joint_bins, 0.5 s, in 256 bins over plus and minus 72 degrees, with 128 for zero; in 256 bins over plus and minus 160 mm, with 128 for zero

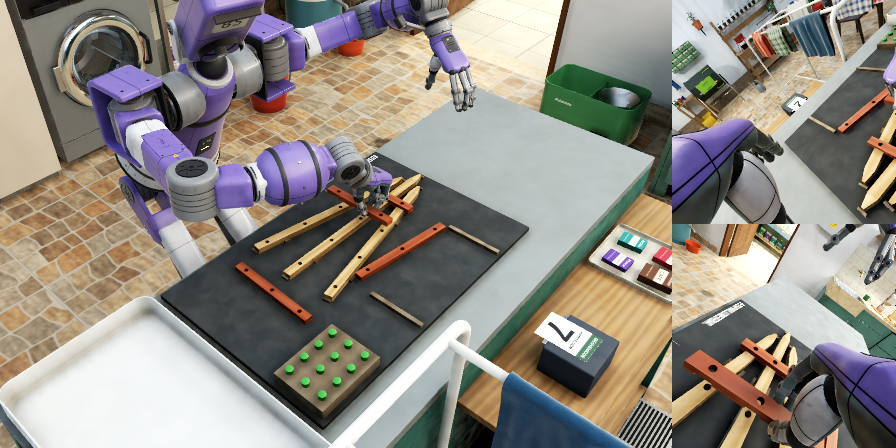R joints 125 19 -93 90 109 -53 -26, 493 99 76, 0 1 -100, -1 100 1, 15, tips 15 31 124, 24 61 125, 7 61 126, -11 43 56. L joints 122 85 -59 106 94 -83 8, 472 387 229, 0 0 -100, -97 25 0, 96, tips 15 12 123, 21 -106 124, 4 -106 125, -13 -107 122. Torso joints 341. Base. Camera 1214 -783 1007, -52 55 -65, 73 68 0

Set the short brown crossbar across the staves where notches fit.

123 127 127 126 125 131 126 0 128 128 128 128 128 128 128 128 128 128 128 128 128 128 128 128 128 128 128 255 128 128 128 128 128 128 128 128 128 128 128 128 128 128 128 128
